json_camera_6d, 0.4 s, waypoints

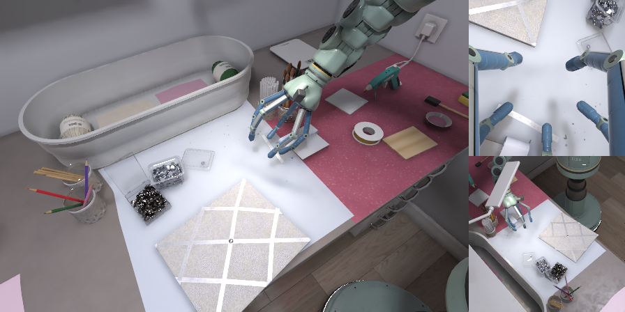R 86 -44 672, -53 70 48, -15 -63 76, 96, tips 0 -61 192, 47 -15 192, 29 40 192, -31 42 192, -53 -17 191. Camera 567, -4 -63 -77
{"arm": {"position": [0.086, -0.044, 0.672], "rotation": [-0.835, -0.335, -0.437, -0.147, -0.630, 0.763], "gripper": 0.096, "thumb": [0.000, -0.061, 0.192], "index": [0.047, -0.015, 0.192], "middle": [0.029, 0.040, 0.192], "ring": [-0.031, 0.042, 0.192], "little": [-0.053, -0.017, 0.191]}}

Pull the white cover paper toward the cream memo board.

{"arm": {"position": [0.104, -0.032, 0.671], "rotation": [-0.838, -0.312, -0.447, -0.174, -0.624, 0.762], "gripper": 0.062, "thumb": [0.000, -0.043, 0.192], "index": [0.028, -0.009, 0.192], "middle": [0.018, 0.024, 0.192], "ring": [-0.020, 0.027, 0.192], "little": [-0.035, -0.011, 0.191]}}
